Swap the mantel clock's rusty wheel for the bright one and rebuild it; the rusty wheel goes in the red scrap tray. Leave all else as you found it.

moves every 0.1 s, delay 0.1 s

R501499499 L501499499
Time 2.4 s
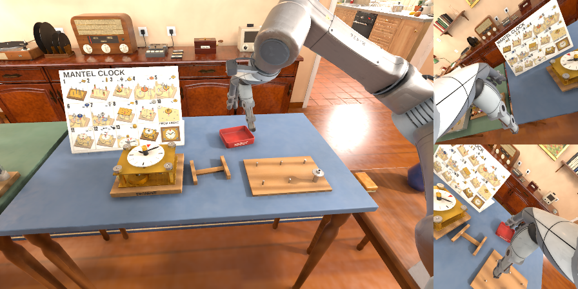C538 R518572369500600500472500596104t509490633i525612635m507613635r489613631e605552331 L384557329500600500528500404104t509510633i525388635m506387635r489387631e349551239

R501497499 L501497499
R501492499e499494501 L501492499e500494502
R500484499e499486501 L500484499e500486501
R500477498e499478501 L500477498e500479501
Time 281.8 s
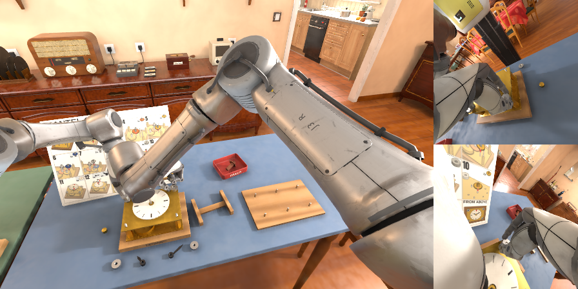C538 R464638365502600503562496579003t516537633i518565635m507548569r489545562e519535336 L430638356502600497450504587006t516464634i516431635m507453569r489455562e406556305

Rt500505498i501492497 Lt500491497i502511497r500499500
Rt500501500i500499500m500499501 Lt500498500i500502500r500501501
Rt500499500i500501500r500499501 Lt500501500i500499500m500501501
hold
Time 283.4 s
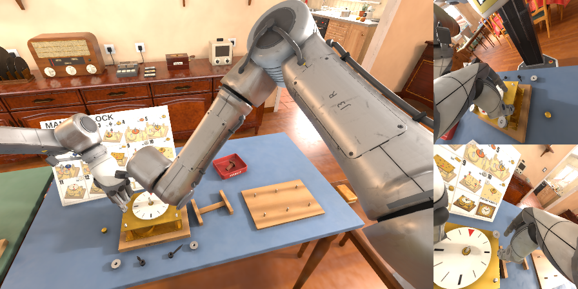C538 R470630355501600504510495599021t514525634i516577636m507547580r489544571e531523337 L431631339501600499416501554021t514475634i516423636m507454579r489457571e385541292

R520502465498443501500 L503503442500447498500
R520501466498443501500e575516507 L503512446500448498500
R521501466499443501500e571514502 L503522456500451498500
R521502467499443501500e560509497 L502533473501456499500
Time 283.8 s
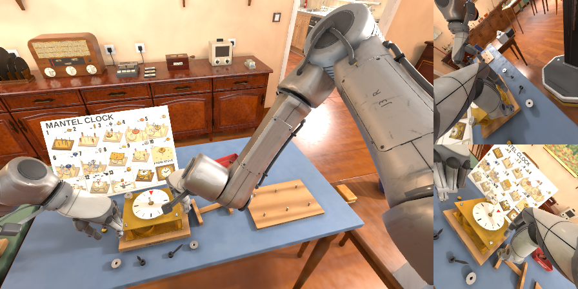C538 R477630341499600504434496575021t514525634i516577636m507547580r489544571e557525341 L431635317502600500402502483021t514475634i516423636m507454580r489457571e363533266

R519507468498443501500e544508495 L501536488501465499500
R517516472498443500500e530515498 L500534496500478499500
R513524479498443500500 L499525498500489500500
R508531488498443500500 L500513499
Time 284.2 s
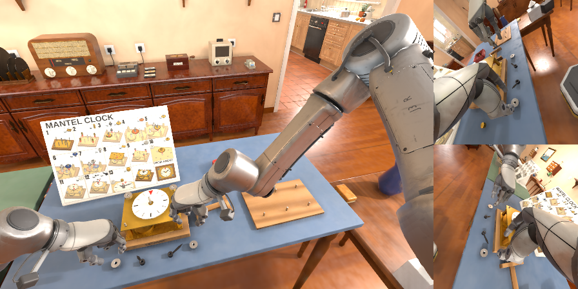C538 R483635328497600502400497503021t514525634i516577636m507547580r489544571e575528340 L431648313503600501418503443021t514475634i516423636m507454580r489457571e357541259

R505534495498449500500e482536510 L501503499501499500500
R503533498499464500500e481537509
R501526499499480500500
R501514499499491500500
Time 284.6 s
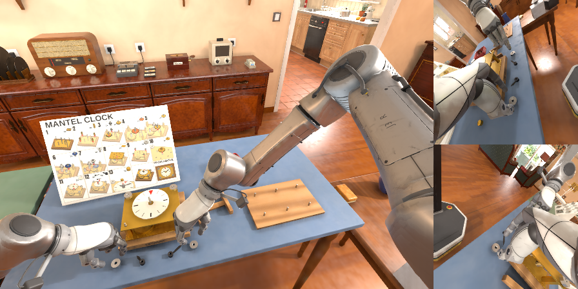C538 R485648325497600499417497445021t514525634i516577636m507547580r489544571e572540343 L431650312503600502419503442021t514475634i516423636m507454580r489457571e357543259

hold
hold
hold
hold
R500509501i500499500 L501509500i500501500
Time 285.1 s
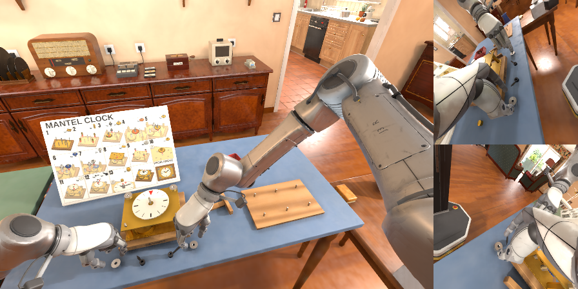C538 R485650325497600498420496441021t514525634i516577636m507547580r489544571e570544344 L431650313503600502419503442021t514475634i516423636m507454580r489457571e357544259

R500518501 L501518501
R500519501 L501519501
R500514500 L501514500
R501508499 L501507499
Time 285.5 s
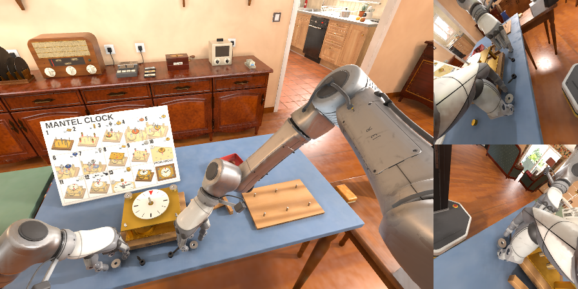C538 R485656326497600497419496441020t514525634i516577636m507547580r489544571e569549344 L432657313503600502419503442020t514475634i517424636m507454580r489457571e357549260

hold
hold
hold
R501500499500501500500t500501500i500497499 Lt500499500i499503500
Rt501504501i500494500 Lt501495500i500506500
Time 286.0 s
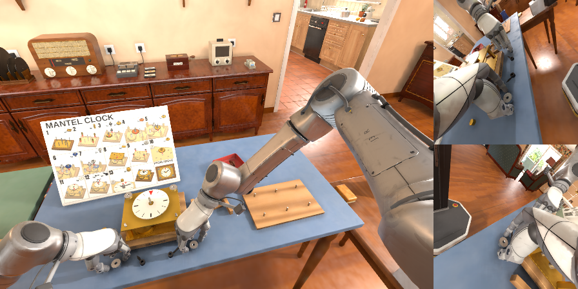C538 R485658326497600498419496441020t514525634i516577636m507547580r489544571e568551344 L431658313502600502419503442020t514475634i517424636m507454580r489457571e357551260

R501500499500500500500t501508500i500491500 Lt501492500i500509500
Rt502511500i501489500 Lt502489500
Rt502512500i500494500 Lt502489500i501507500
Rt500499500i500497500 Lt500499500
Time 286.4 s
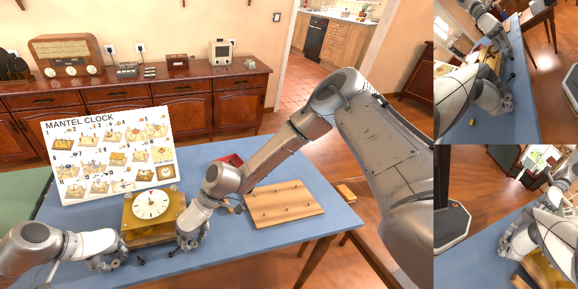C538 R485658326497600498419497441010t515531635i517567636m507547580r489544571e568550344 L431658313502600502419503442010t515469635i516431636m507453580r489457571e357551261

Rt501506498i501493498m500500499 Lt500495498i501509497m500500499
Rt501512496i502486495m500500497r500500497 Lt501489496i502515495m500500497r500500497
R501498499t502518494i503482493m500500496 L500498499t502483494i503518493m500500496
R501494499t501518494i502484494r500500497 L500494499t502482494r500500497
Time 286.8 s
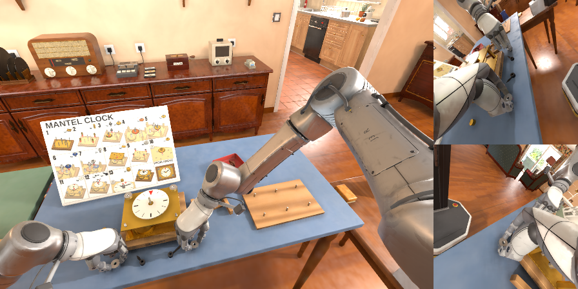C538 R485658326497600498419497441009t515531634i517565635m507547578r489544569e568550344 L431658313502600502419503442009t515469634i517434635m507453578r489457570e357551260

R500488499t502519494i503484494m500500497r500500497 L501488499t501482495m500500497r500500497
R501485499t502518495m500500497r500500497 L501485499t502482495m500500497r500500497
R501489499t502518495m500500497r500500497 L501489499t502482495m500500497r500500497
R501495499t502518495i502483494m500500497r500501497 Lt502482495m500500497r500499497
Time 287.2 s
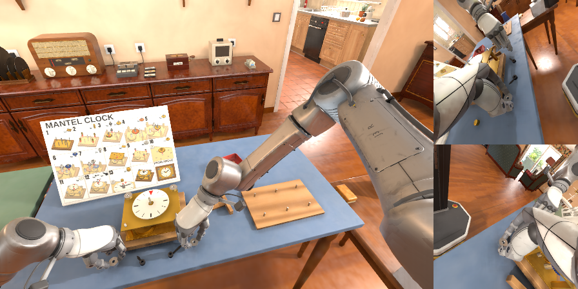C538 R485653326497600498419497441008t515532634i518565635m507547574r489544566e569547344 L431653313503600502419503442008t515468634i518435635m507453574r489457566e357547260

Rt502518495m500500497r500501497 L501498500t502482495m500500497r500499497
Rt502518495m500500497r500501497 Lt502482495m500500497r500499497
R501496500500498500500t502518495m500500497 L501496499500497500500t502482495m500500497
R501482499500486500500t502518495m500501497r500501498 L501481499500482500500t502482495m500499497r500499498
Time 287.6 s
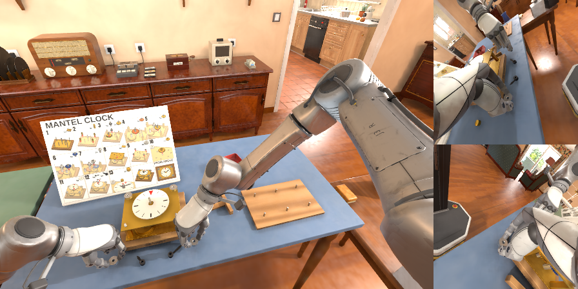C538 R485653326497600498419497441008t515532634i518565635m507547571r489545562e569546344 L431653313503600502419503441008t515468634i518434635m507453571r489455562e357546260

R500466499500471500500t502518495 L502464500500465500500
R499453499500458500500t502518495r499502499 L502452501501451500500e504467497
R498449501500452499500t502518495 L502451501500446501500t502482495m500499499r500499499
R492457508500455499500t502518495 L502460505500450501500
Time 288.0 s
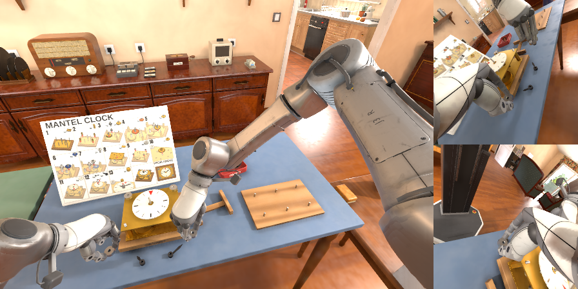C538 R485638326497600497453496412009t515532634i517565635m507548568r489546560e563538344 L432638314502600503460504408009t516468634i518434635m507452568r489454560e358536258

R487469513500462499500t502518495 L505471512500458502500e524481536
R484477517499465499500t502518494 L508478518499462501500e547461553
R480486522500462499500t502518494 L510484529500457502500e557470562
R476497526500459499500t502518495 L512493539501450503500e555498562
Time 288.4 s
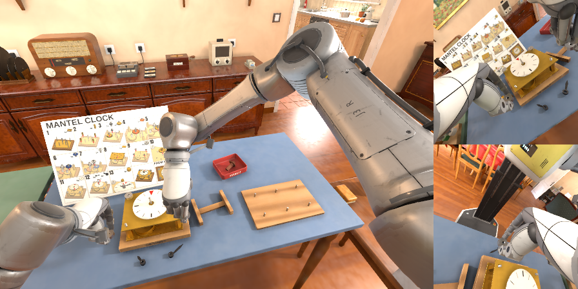C538 R480626332499600496506496400009t516532634i517566635m507548568r488547560e547531342 L434627320501600503520503402009t516468634i518434635m507451568r489454560e368526270

R478509521501464499500t502517495 L512507532500453502500e548517554
R486517511501472499500t502517495 L509517519500463501500e540520542
R495514502501483499500t502518495 L505515507500478501500
R499505499
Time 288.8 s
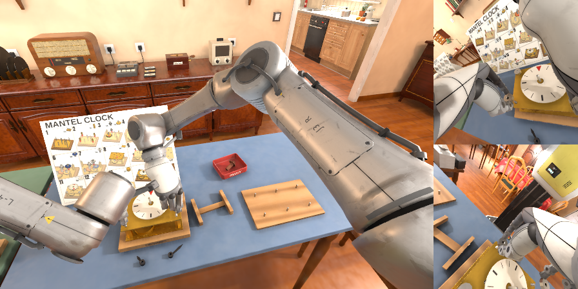C538 R472631339501600496551496414009t516532634i517566635m507548568r488547560e526538339 L437630331498600502572503430009t516468634i518434635m507451568r489454560e387528290

hold
L502499499501500501500
R501500499501500500500
hold
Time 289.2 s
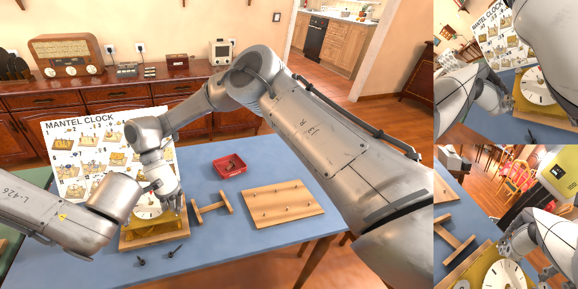C538 R472631340502600497553496415009t516532634i517566635m507548568r488547560e523539339 L437631331497600503574504433009t516468634i518434635m507451568r489454560e389529293

hold
hold
R501504497 L500503499
R501508496 L498508499e494515500
R501510497 L498510500e491520499
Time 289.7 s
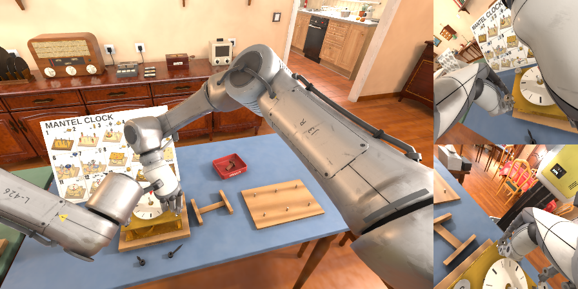C538 R472632339502600497553497415009t516532634i517566635m507548568r488547560e523539338 L437632331497600503574504433009t516468634i518434635m507451568r489454560e389530293

R501508499 L499508500e492517499
R501505499 L501505499e496511500
R501503499 L502503499
R501503499 L501504499
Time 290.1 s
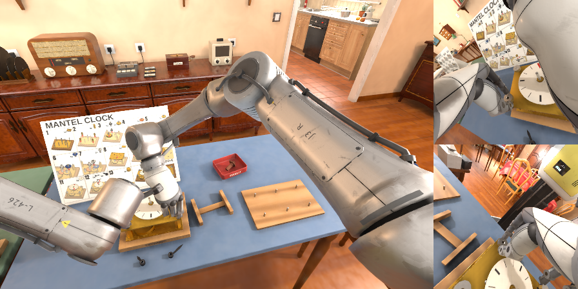C538 R472636339502600497553496415009t516532634i517566635m507548568r488547560e522542338 L436635331497600502574504433009t516468634i518434635m507451568r489454560e387536292

R501503500 L501504499
L501502499
hold
hold
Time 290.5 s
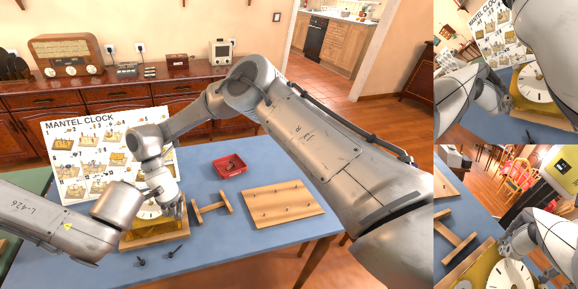C538 R472637339502600497553497415009t516532634i517566635m507548568r488547560e522543339 L436637331497600503574504433009t515468634i518434635m507451568r489454560e387538293

Lt505482495
R501500499
R501500499500513500500 L501499500500513500500t505482495
R501500499500537500500 L501499501500536500500t505482495e476494479
R501500500500555501500e546503514 L501500501500554500500t505482495i502516495
R501500500500561501500 L502499500500561500500t505482495e455499455
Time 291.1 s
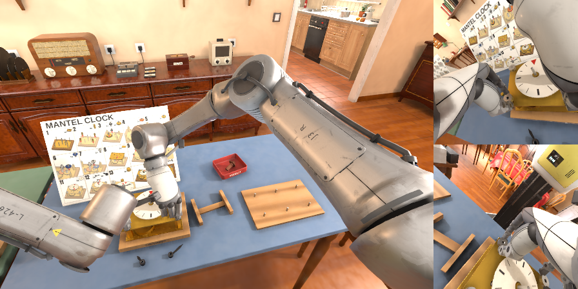C538 R472637339502600497532497405009t516532634i518566635m507548568r488547560e527543340 L437637332498600503557503418009t515468634i518435635m507451568r489454560e383537290

R501500501500562501500 L501499500500562499500t505482494
R501500501499562501500 L501500500500563499500t505482495
R501500501499562502500 L501500500500563499500t505481495
R502500501500562502500 L501499500500562498500t505481495i501514495
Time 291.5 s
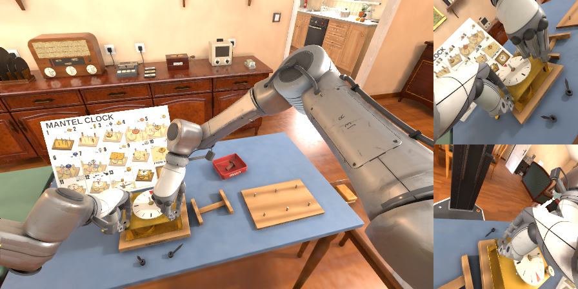C538 R471637340500600498448498415009t515532634i518566635m507548568r488547560e550540344 L437637332499600503474502403010t515469634i518435635m507451568r489454560e368535274

R502500501500563502500 L501499500500563498500t506481494
R501500501500562502500 L501500499500562499500t506481494e514500519
R502500501500562501500 L501500500499562499500t506481494
R502500500501562501500e487485498 L500500500498562500500t506481494
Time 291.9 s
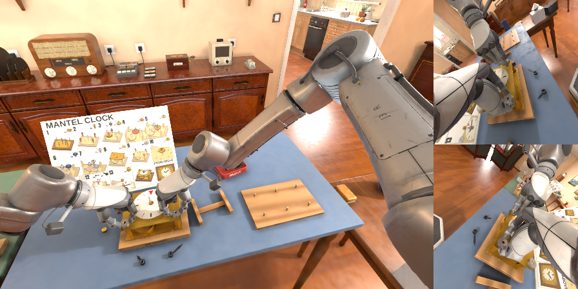C538 R471637340497600499401497486009t515532634i518565635m507548568r488547560e564533343 L437637332502600503409503459010t515470634i517436635m507451567r489454560e368531274

R501499500501562501500e478497501 L501499500499562500500t506481495e533515540
R502500500501562500500i501485495e470509503 L502499500499562500500t505482495e534523539
R503500500501562499500 L502500499499562501500t505482495
R503500499502562499500e448510500 L501500499499562501500t505482495
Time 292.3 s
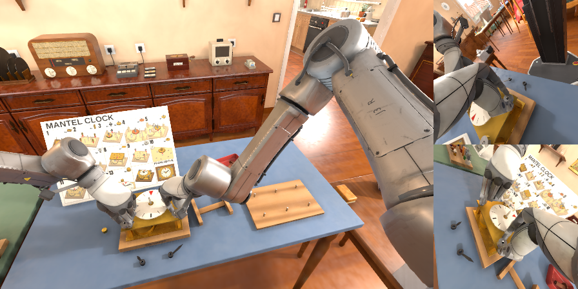C538 R471637340496600501427497568009t515531635i517564635m507548568r488547560e557531343 L437637331503600500411503545009t515468634i517435635m507451568r489454560e379537287

R502500499502562498500e440509496 L502499500499562501500t505482495
R502500499502562498500e442510493 L502500499499562502500t505482495
R502500498502549498500 L502500499499549502500t505482495i502516495
R502499498502525498500 L502499500499525502500t505482495
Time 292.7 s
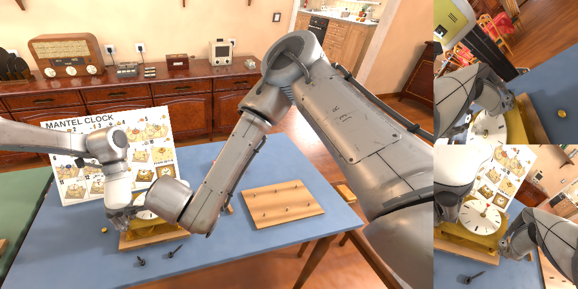C538 R472637340499600502506498600010t515530635i517564635m507548568r488547560e537535342 L437637331502600498478503598009t516468634i517434635m507451568r489454560e398539300

L502499499499508501500t505482495
R501500499 Lt505483495
R501500499500500500500 Lt505483495i503517494
Lt505483495
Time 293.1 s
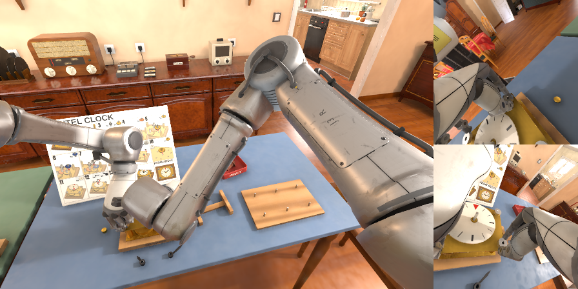C538 R472637340501600504528496596009t515531635i517564635m507548568r488547560e531536340 L437637331500600496500504600009t516468634i517434636m507451568r489454560e403538302

Lt505483495
R502500499500501500500t502510498i501493498 Lt503491498i501508498
R502500499500502500500t500499500i500499500 L502500499500502500500t500499500i499500500
R501498500500491500500i500501500 L502498499500491500500t500501500i500499500
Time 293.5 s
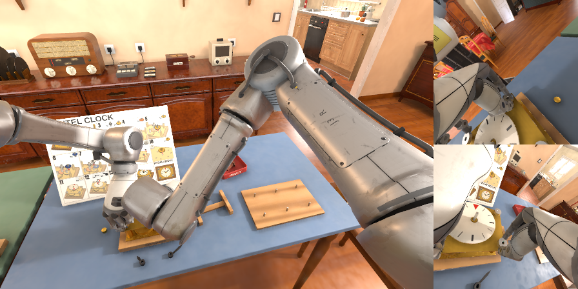C538 R472637340501600503528497596009t515531635i517565635m507548568r488547560e531536340 L437637331500600496500504600009t516468634i517434636m507451568r489454560e403538302

R501495500500469500500t500499500e522489503 L502495499500469500500i500499500
R501493499500451500500i500501500e537485504 L501493499500451500500t500500499
R501493498500444500500t500500499e550487505 L500493499501445500500t500501500i500499500
R501494498500444501500t499497500i499505500e556493504 L499495499501444500500t499504500i499496500m500500501r500500501
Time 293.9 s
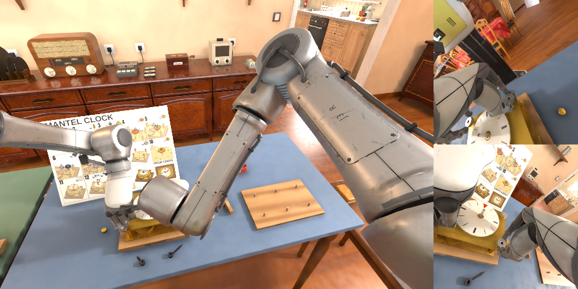C538 R472636340500600503491497600013t515528635i517566635m507548568r488547560e539532341 L437636331501600496464504593013t515470634i517432636m507451568r489454560e395538298

R501496499500443501500t499495500i499508500m500499505r500498505e556496502 L499497499501444499500t499507500i500492500m500500502r500502505
R502498499499443501500t500497500r500499505e551498500 L500498499501444498500t499504500m500502507r500503507
R502499499499443501500t500500499i500505500m500499508r500499506 L500499499501444498500t500501500m500501505r500503507
R501499499499443502500t500501500r501499505 L499499499501443499500i500499499m500502508r500501506
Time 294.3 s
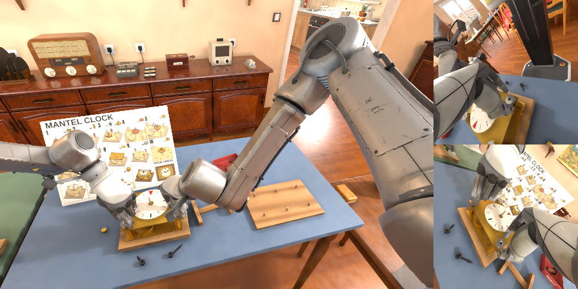C538 R472635340499600503423497563020t514525635i516574636m507547572r489545564e559529342 L437635331502600498408502539021t514475634i516425636m507452570r489456564e378536285

R501499500499444501500t500501500m500500505r501499505 L500499498501443499500t500499500m500500506r500500504
R501498500499444501500r501498504 L500498498501444499500m500500506
R501498500498444501500m500500502e487513504 L500498499501444499500m500500502r500500502
R501499500498444500500m500500502r500499501 L501499499502444500500m500500501r500500501
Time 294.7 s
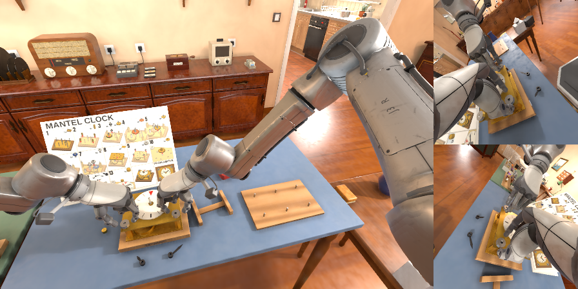C538 R472635340497600501401497488019t514526634i516576636m507547578r490544570e565530342 L437635331503600500408502461020t514475634i517424635m507453579r489457570e368532272

R502499500499443499500 L501498500502444500500e505494503
R500498500499443500500 L501498500502444500500e502511507
R500499499499444499500 L500499498501444501500
R499500499500444499500 L500501497500444502500
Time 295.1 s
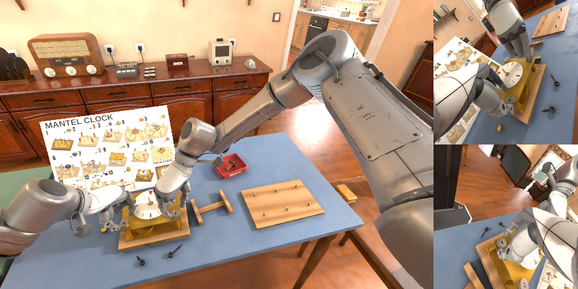C538 R472634340497600498440497420019t514526634i516576636m507547580r490543571e552535343 L437634332503600503464504407020t514474634i517424635m507453580r489457571e368529272

R499501499500444499500 L501502498500444502500
R500503499500444498500e440512488 L502504499500444502500e537516544
R500505498501444498500 L502506499500444502500e541515543
R500504498501456498500 L502504498500457503500e535511533
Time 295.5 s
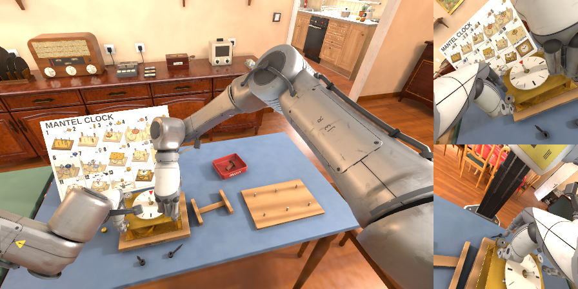C538 R472636340499600496515497401019t514526634i516576636m507547580r490543571e531540341 L437636331500600502543502410020t514474634i517424635m507453580r489457571e377536285

R500502498500476498500 L502502498500478503500e520505518
hold
hold
hold
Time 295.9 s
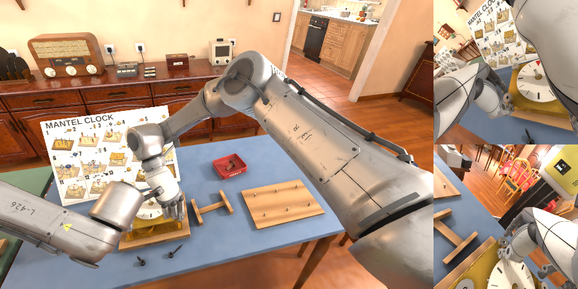C538 R472637340502600497553496415019t514526634i516576636m507547580r490543571e520541338 L437637331498600502574503433020t514474634i517424635m507453580r489457571e386539293

hold
Rt500502500i500498500 L501499499t500498500
Rt501505500i500494500 Lt501495500i500504500
Li500507500
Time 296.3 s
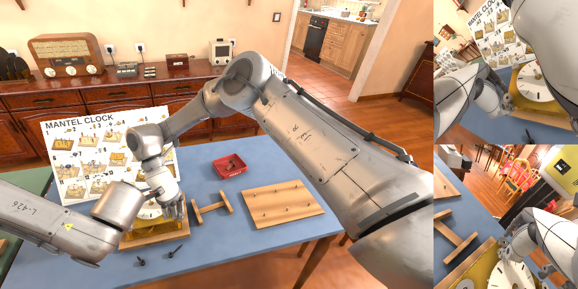C538 R472637340502600497553496415018t515527634i516575636m507547580r490543571e520541338 L437637331497600502574504433019t515473634i517424635m507453580r489457571e387539293

Rt501505500i500494500 L501499499500499500500t501496500i500509500
Rt500504500i500495500 Lt501496500i500504500
Rt500504500 L501499500500500500500i500504500
Rt500502499i501495498 Lt501497500i500499500
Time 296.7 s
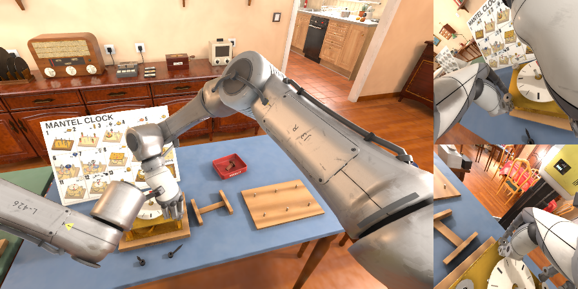C538 R472637339502600497553496415010t515532634i516569636m507547580r490543571e520541338 L437637331497600502574503433010t515468634i517431635m507453580r489457571e387539293

R501499499500504501500t501508497i502489496m500500498r500500498 L501499499500504500500t500496499i501506499
R501499500500524501500t501515495i503483494m500500496r500500497 L501499499500524500500t501489497i502512497m500500497r500500497
R502499500500547500500t501516495r500500497 L501500500500546500500t501484495i502518494e466494471
R502499500500559500500t501515496m500500497r500500497 L500499499501559499500t501485495i502516494m500500496r500500497e459491459
